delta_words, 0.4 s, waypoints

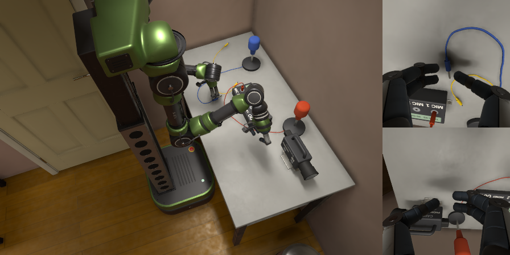R 199 1063 577, 0 100 0, -46 0 89, 22, tips 0 -20 130, 12 19 130, -12 19 130. L 12 1221 954, 7 99 -8, -28 10 95, 25, tips 0 22 130, 12 -20 131, -12 -20 131. Base. Camera 2134, -8 85 52, 100 9 0

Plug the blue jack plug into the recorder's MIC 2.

R right 4 down 2 near 1 tipaway 0 close 1t500500500i500500500m500500500 L right 4 down 1 near 1 tipaway 0 close 1t500500500i500500500m500500500 B501500500
